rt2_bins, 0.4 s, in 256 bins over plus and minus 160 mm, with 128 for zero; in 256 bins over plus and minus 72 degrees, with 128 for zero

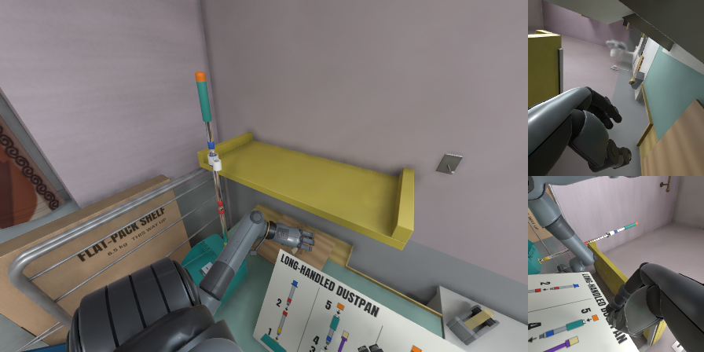R 327 40 1072, 61 60 -52, -3 67 74, 0, tips 15 38 123, 24 49 124, 6 50 124, -13 51 121. L 524 336 963, 69 -14 -71, -25 88 -41, 41, tips 17 -18 124, 26 -76 125, 6 -76 125, -15 -75 121. Head 50 31. Camera 108 69 1554, 55 66 -52, 77 -64 0

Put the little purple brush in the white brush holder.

0 128 128 128 128 128 128 254 128 128 128 128 128 128 128 128 128 128 128 128 139 144 86 133 154 120 145 128 128 128 128 128 128 128 128 128 128 128 128 128 128
